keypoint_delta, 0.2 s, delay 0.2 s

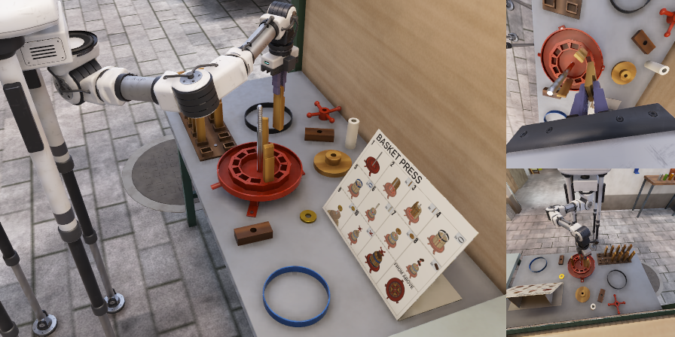R 70 739 1250, 0 100 0, 69 0 72, 11. Base. Camera 1798, -1 64 77, 100 1 0

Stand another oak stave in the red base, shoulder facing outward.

R492573495509500508492500493
